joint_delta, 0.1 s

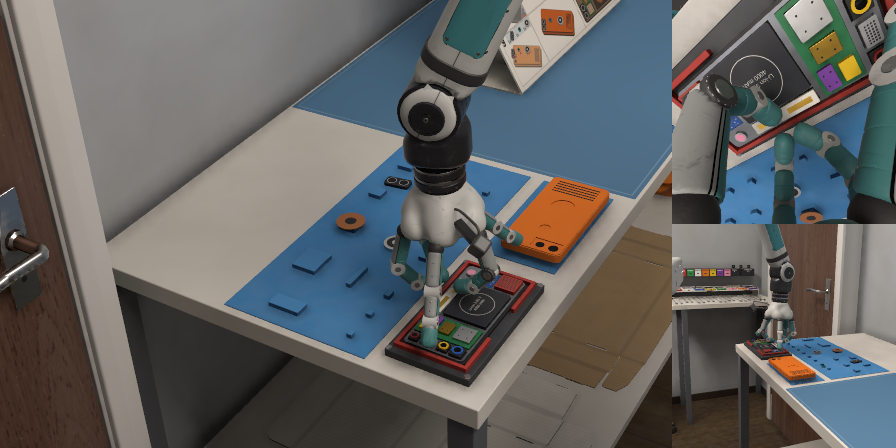R joints -28 49 107 2 27 16, 480 233 30, -6 -1 -100, 98 18 -6, 17, tips 0 -16 133, 108 -35 133, 9 14 133, -9 13 133, -111 -36 131. Torso joints 818. Base. Camera -211 1068 874, 60 -57 -57, -72 -69 -6

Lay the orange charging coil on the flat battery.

R500497500500503500501t500500500i504499496m500500500r499501500l497499497 B500500500
